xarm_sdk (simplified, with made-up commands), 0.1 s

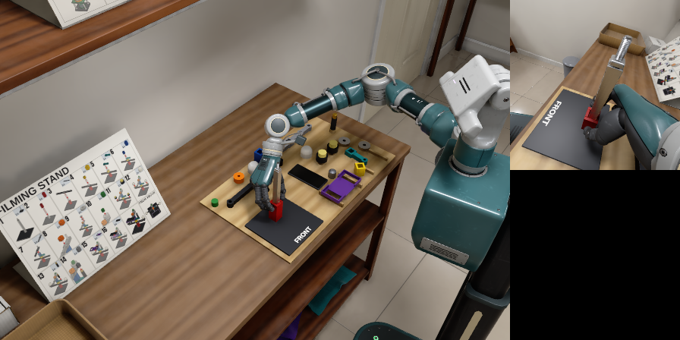R 507 9 82, -39 9 -92, 21 98 0, 41, tips 15 19 124, 24 75 125, 6 75 126, -10 41 66, -22 40 58. Base. Camera 53 933 1179, 36 -63 -69, -87 -50 1
arm.set_servo_cartesian([506.8, 9.1, 82.0, 179.8, -23.7, 168.0])
arm.set_gripper_position(365)
arm.move_thumb(15.4, 18.6, 124.2)
arm.move_index(24.2, 74.8, 125.4)
arm.move_middle(6.3, 74.9, 125.6)
arm.move_ring(-10.3, 40.6, 65.6)
arm.move_little(-21.7, 39.6, 58.3)
base.move(0.0, 0.0, 0.0)

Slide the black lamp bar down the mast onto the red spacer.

arm.set_servo_cartesian([522.5, 4.4, 104.3, 179.8, -22.3, 165.4])
arm.set_gripper_position(366)
arm.move_thumb(15.5, 18.5, 124.3)
arm.move_index(24.2, 74.9, 125.3)
arm.move_middle(6.2, 75.4, 125.6)
arm.move_ring(-10.3, 40.7, 66.3)
arm.move_little(-21.0, 39.7, 59.1)
base.move(0.0, 0.1, 0.0)
